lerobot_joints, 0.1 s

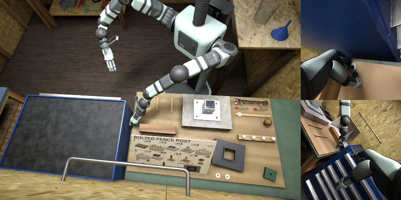R joints 141 24 -29 94 -65 -27 -57, 507 -285 213, 13 23 -96, 49 83 26, 81, tips 13 -10 103, 18 89 104, 3 90 105, -11 90 102. L joints 105 -13 21 64 26 -2 4, 644 32 10, 0 0 -100, -100 -3 0, 22, tips 13 -15 91, 14 -63 91, 5 -37 62, -9 -34 56. Torso joints 708. Base. Camera 725 400 1136, -21 -33 -92, -71 70 -9
{"right_j1.pos": 141.2, "right_j2.pos": 23.7, "right_j3.pos": -29.2, "right_j4.pos": 93.7, "right_j5.pos": -64.9, "right_j6.pos": -27.2, "right_j7.pos": -56.8, "right_grip.pos": 100, "right_thumb_x.pos": 12.6, "right_thumb_y.pos": -10.4, "right_thumb_z.pos": 103.3, "right_index_x.pos": 17.7, "right_index_y.pos": 89.0, "right_index_z.pos": 104.3, "right_middle_x.pos": 3.3, "right_middle_y.pos": 89.6, "right_middle_z.pos": 105.3, "right_ring_x.pos": -10.5, "right_ring_y.pos": 89.9, "right_ring_z.pos": 102.2, "left_j1.pos": 104.5, "left_j2.pos": -13.2, "left_j3.pos": 21.1, "left_j4.pos": 63.7, "left_j5.pos": 25.6, "left_j6.pos": -1.9, "left_j7.pos": 4.5, "left_grip.pos": 27, "left_thumb_x.pos": 13.4, "left_thumb_y.pos": -15.2, "left_thumb_z.pos": 90.7, "left_index_x.pos": 13.7, "left_index_y.pos": -63.0, "left_index_z.pos": 91.4, "left_middle_x.pos": 5.3, "left_middle_y.pos": -36.7, "left_middle_z.pos": 62.2, "left_ring_x.pos": -8.7, "left_ring_y.pos": -33.7, "left_ring_z.pos": 55.8, "t1.pos": 707.9, "forward.pos": 0.0, "left.pos": 0.0, "turn_left.pos": 0.0}

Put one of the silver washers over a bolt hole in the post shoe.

{"right_j1.pos": 141.1, "right_j2.pos": 23.7, "right_j3.pos": -29.1, "right_j4.pos": 93.6, "right_j5.pos": -64.9, "right_j6.pos": -27.2, "right_j7.pos": -56.8, "right_grip.pos": 100, "right_thumb_x.pos": 12.5, "right_thumb_y.pos": -10.3, "right_thumb_z.pos": 103.3, "right_index_x.pos": 17.8, "right_index_y.pos": 89.0, "right_index_z.pos": 104.3, "right_middle_x.pos": 3.3, "right_middle_y.pos": 89.6, "right_middle_z.pos": 105.3, "right_ring_x.pos": -10.6, "right_ring_y.pos": 89.9, "right_ring_z.pos": 102.2, "left_j1.pos": 104.4, "left_j2.pos": -13.3, "left_j3.pos": 21.1, "left_j4.pos": 63.6, "left_j5.pos": 25.6, "left_j6.pos": -2.0, "left_j7.pos": 4.4, "left_grip.pos": 20, "left_thumb_x.pos": 14.3, "left_thumb_y.pos": -20.2, "left_thumb_z.pos": 90.7, "left_index_x.pos": 14.7, "left_index_y.pos": -58.0, "left_index_z.pos": 91.4, "left_middle_x.pos": 5.3, "left_middle_y.pos": -36.6, "left_middle_z.pos": 62.8, "left_ring_x.pos": -8.7, "left_ring_y.pos": -33.7, "left_ring_z.pos": 55.9, "t1.pos": 707.8, "forward.pos": 0.0, "left.pos": -0.1, "turn_left.pos": 0.0}
